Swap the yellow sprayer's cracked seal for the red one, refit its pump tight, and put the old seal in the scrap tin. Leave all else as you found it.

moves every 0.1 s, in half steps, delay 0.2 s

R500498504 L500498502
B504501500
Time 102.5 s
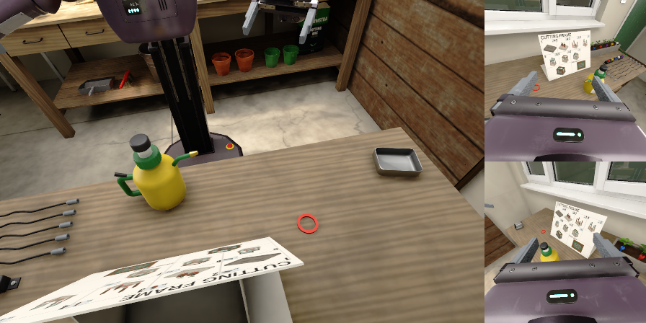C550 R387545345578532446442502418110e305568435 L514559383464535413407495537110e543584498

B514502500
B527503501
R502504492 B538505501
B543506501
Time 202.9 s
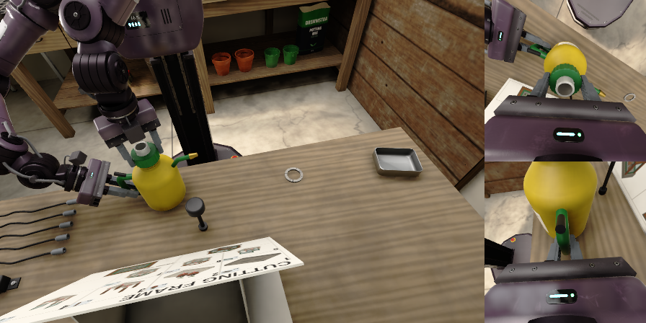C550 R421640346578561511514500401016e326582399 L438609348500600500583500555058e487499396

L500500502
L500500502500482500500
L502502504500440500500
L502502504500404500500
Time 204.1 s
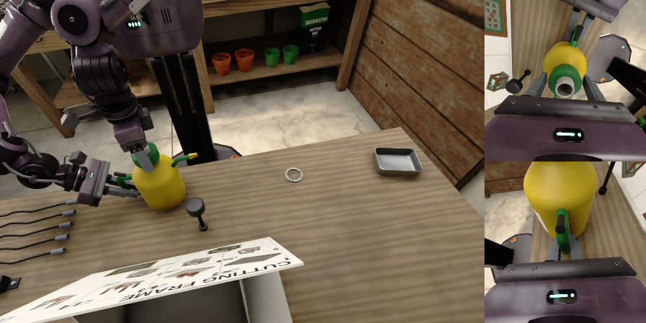C550 R421640346578561511514500401016e326582399 L438609348500600500453500588071e496511389

L502498502500392500500e502520492
L502500504500392500500e496504498
L500498504500390500500e494502498
L500498502500390500500e494504498
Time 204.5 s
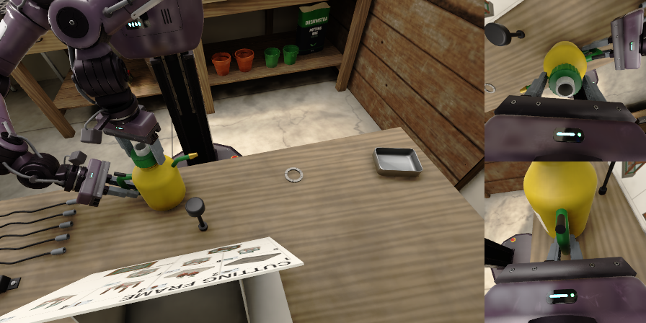C550 R421640346578561511514500401016e326582399 L438609348500600500403500524071e498517387

L502500502500390500500e494500500
L502500504500390500500e492502498
L502498504500390500500e496502498
L502498502500390500500e494502498
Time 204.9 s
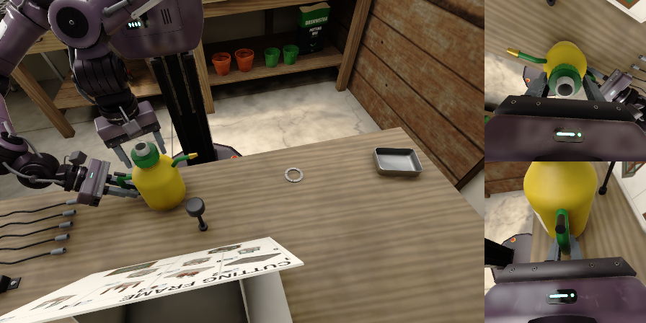C550 R421640346578561511514500401016e326582399 L438609348500600500418500443071e498517387

L502498502500390500500e496506498
L502498502500390500500e494504498
L502498504500388500500e496504498
L502498504500406500460e494496500
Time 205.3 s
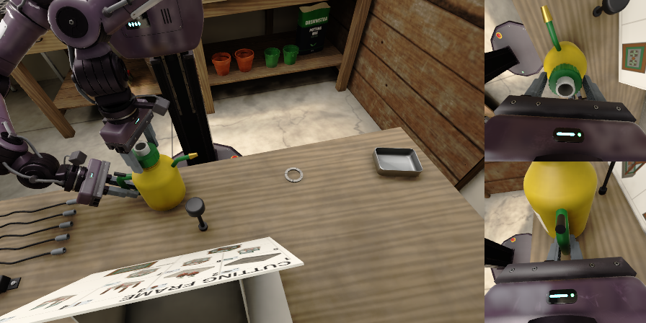C550 R421640346578561511514500401016e326582399 L438609348500600500488500401071e498517387

L502500504500450500460
L502498502500488500460
hold
hold
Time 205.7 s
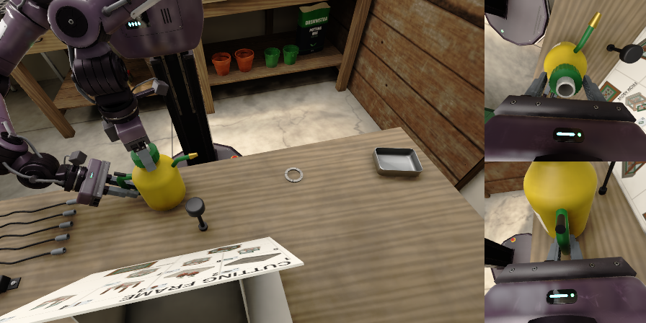C550 R421640346578561511514500401016e326581399 L438609348500600500550500413071e498516387

L502500502500500500460
L500500504500500500490
L500500504500500500490
L500500504500518500490
L502500504500564502500e490484506
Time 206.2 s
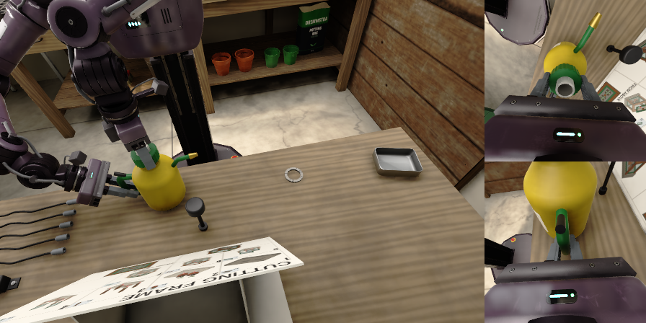C550 R421640346578561511514500401016e326581399 L438609348500600500550500413058e498516387

L502500504500602502500
L500500504500616500500
L500500502500616500500e478470513
L502500504500616500500
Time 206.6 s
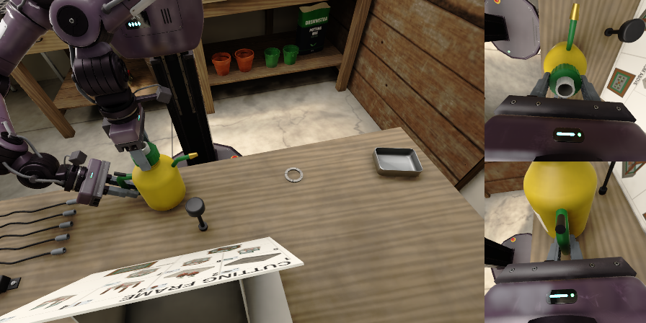C550 R421640346578561511514500401016e326582399 L438609348500600500508500400058e497513388

L500500504500618500500
L500500502500618500500e474472515
L502500502500616502500
L502500504500616502500
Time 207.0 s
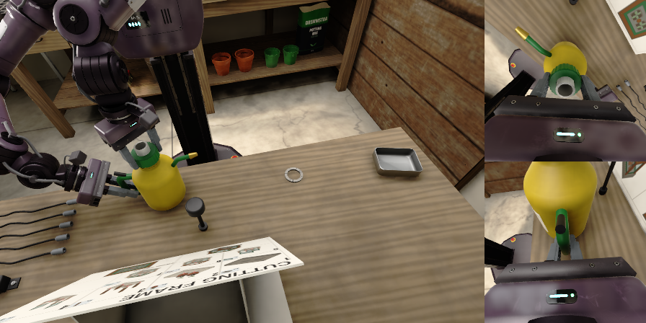C550 R421640346578561511514500401016e326582399 L438609348500600500427500431058e492506391

L500500504500618500500
L500500504500618500500e484494506
L502500504500616500500e496504498
L502500502500616502500e498504496
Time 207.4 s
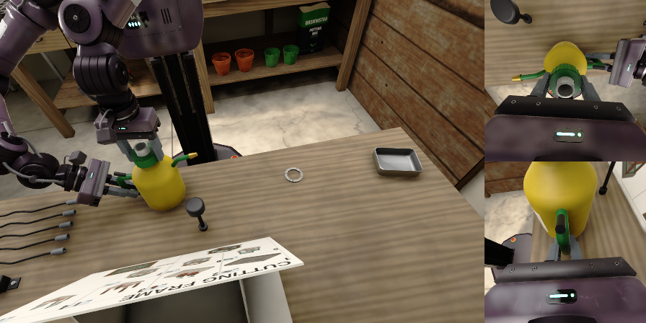C550 R421640346578561511514500401016e326582399 L438609348500600500401500514058e487500395

L502500502500616502500e498504496
L502500504500618500500e496506496
L502500504500618500500e498506496
L502500504500616500500e498506496
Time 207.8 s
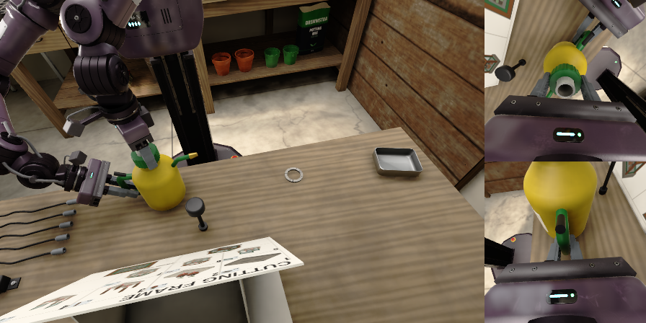C550 R421640346578561511514500401016e326582399 L438610348500600500449500586058e487500396

L502500502500616500500e496506496
L502500502500618500500e496506496
L502500502500618500500e490500500
L500500504500616500500
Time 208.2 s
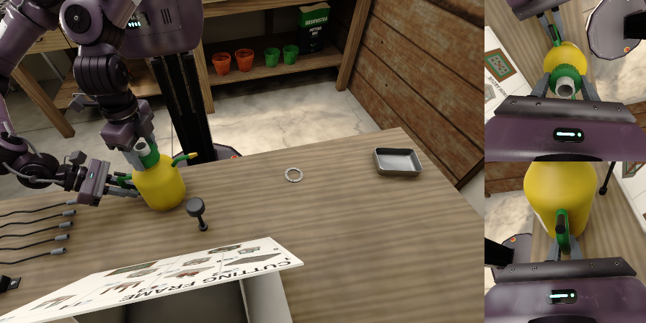C550 R421640346578561511514500401016e326582399 L438610348500600500535500594058e487500396

L500500504500598500500
L502500504500552500500
L502500502500516500500
L502500502
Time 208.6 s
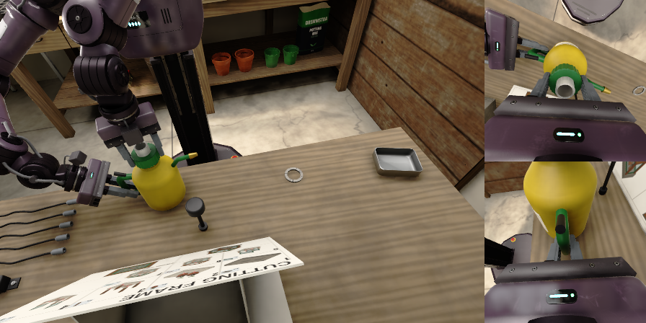C550 R421640346578561511514500401016e326582399 L438610348500600500593500537058e484497398

hold
L502500504500498500513
hold
hold
hold
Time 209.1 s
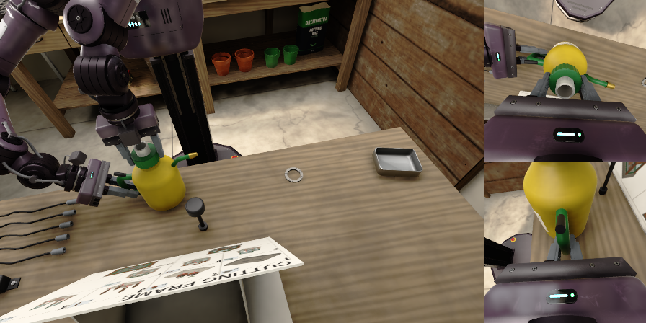C550 R421640346578561511514500401016e326582399 L438610348500600500595500530058e483497398

hold
hold
L502498500500482500500
L500498502500438500500
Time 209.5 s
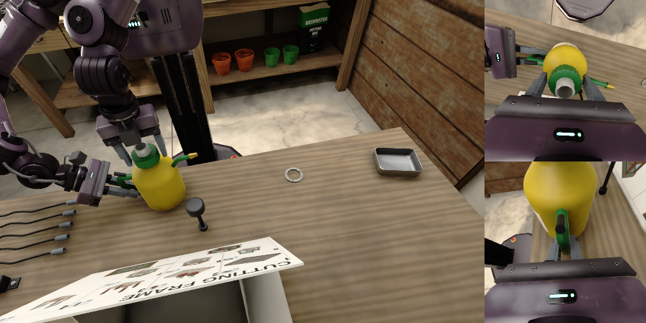C550 R421640346578561511514500401016e326582399 L438610348500600500595500530071e483497398

L502498502500400500500
L502498502500386500500
L502500502500386500500
L502500502500386500500
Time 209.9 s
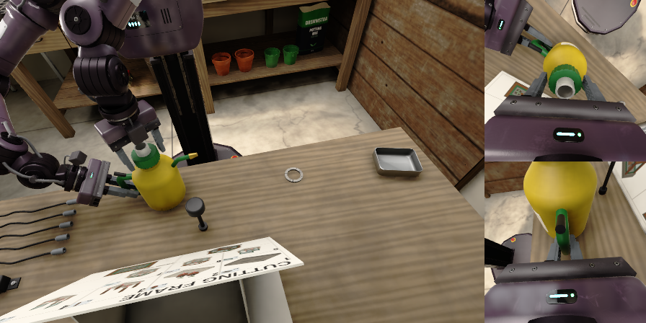C550 R421640346578561511514500401016e326582399 L438610348500600500566500575071e486500396

L502498502500384500500
L502498504500384500500
L502498504500386500500
L502500502500386500500
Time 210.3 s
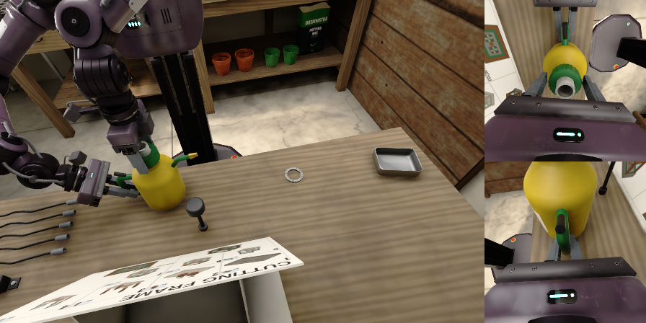C550 R421640346578561511514500401016e326582399 L438610348500600500483500599071e493507391

L500500502500386498500
L500498502500386498500e506530488
L502498502500384500500
L502500504500384500500e502516494
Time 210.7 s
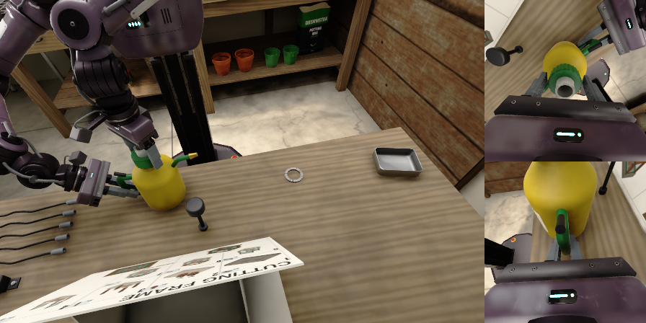C550 R421640346578561511514500401016e326582399 L438610348500600501414500550071e497514388

L502500504500386500500e498506498
L502498504500386500500e496504498
L502498504500384500500e496504498
L502498502500384500500e494502498
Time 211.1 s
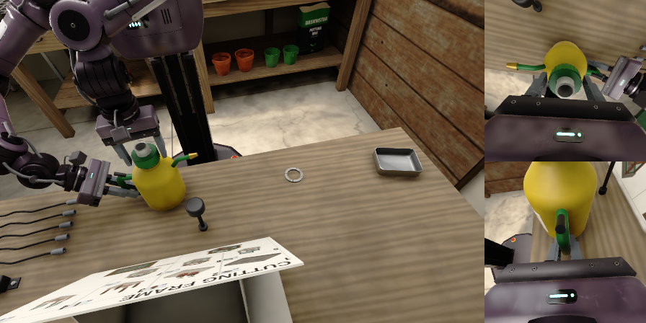C550 R421640346578561511514500401016e326582399 L438610348500600500406500465071e498517387

L502500502500386500500e492498500
L502500502500386500500e494504498
L500498504500384500500e496504498
L502498504500384500500e494498500
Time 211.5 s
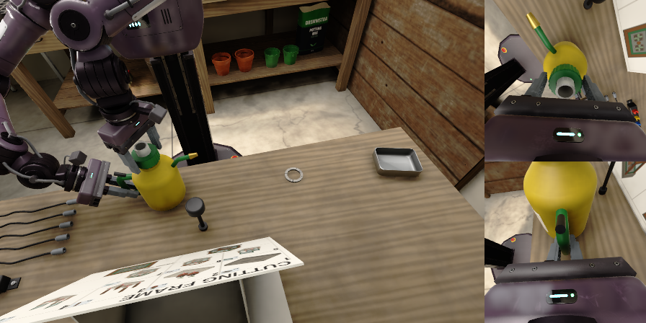C550 R421640346578561511514500401016e326582399 L438610348500600500467500405071e498517387

L502498502500404500460e494498500
L502498502500448500460
L502498502500484500460
hold
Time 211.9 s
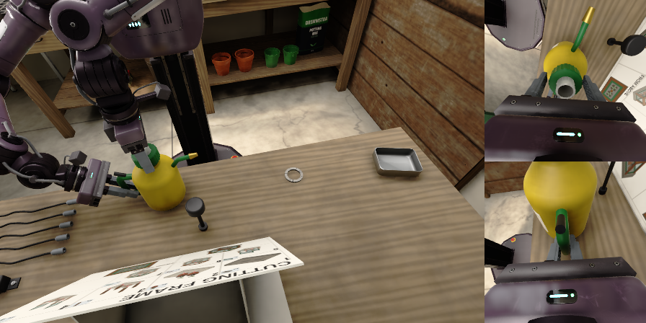C550 R421640346578561511514500401016e326582399 L438610348500600500542500409071e498517387

L502500504500502500490
L502498504500502500490
L502500504500518500490
L502500504500564500500
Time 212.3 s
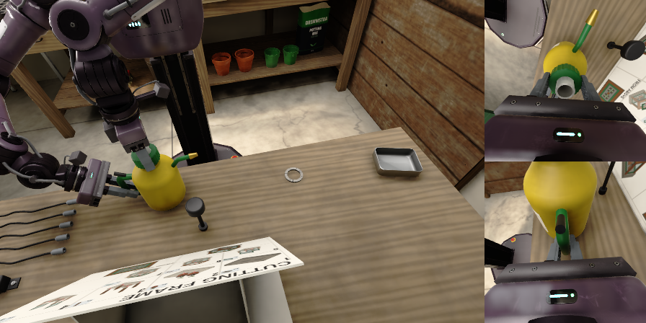C550 R421640346578561511514500401016e326582399 L438610348500600500544500410059e498517387

L500500504500602500500
L500500504500616500500e480470511
L502500504500618500500
L502500504500616500500
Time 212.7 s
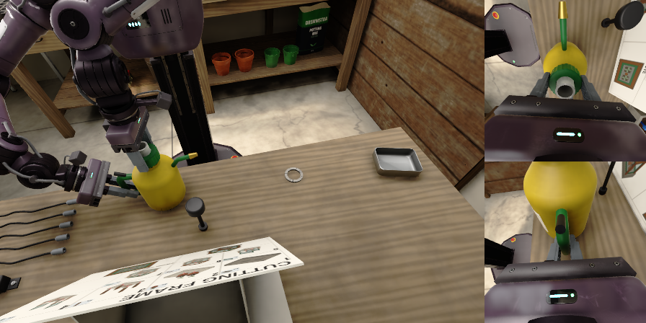C550 R421640346578561511514500401016e326582399 L438610348500600500491500400059e497515388

L502500504500616500500e476472513
L500500502500618500500
L500500502500618500500
L500500504500616500500e472472517
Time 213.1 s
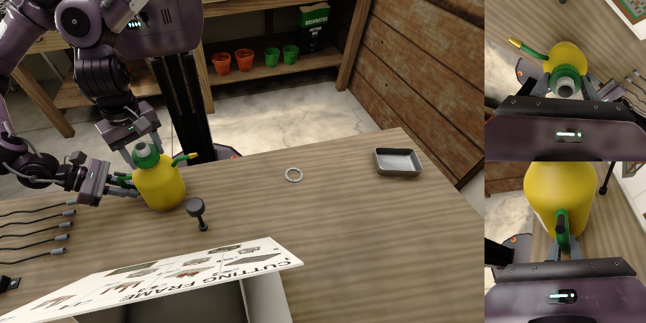C550 R421640346578561511514500401016e326582399 L438610348500600500416500445059e493507391

L502500504500616500500
L502500502500618500500e480486509
L502500502500616500500e492500500
L502500502500616500500e498506496
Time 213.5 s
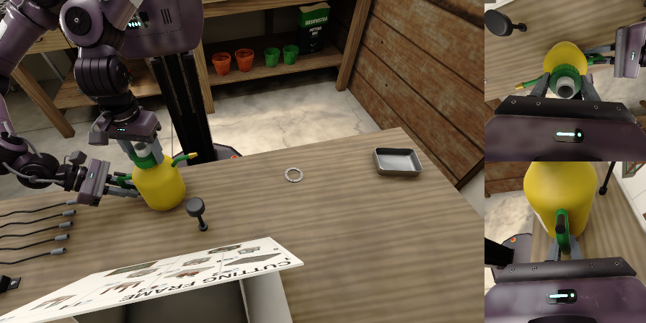C550 R421640346578561511514500401016e326582399 L438610348500600500405500531059e487501395

L502500502500616502500e498506496
L502500504500618502500e496504498
L500500504500618500500e496504498
L500500504500616500500e496504496
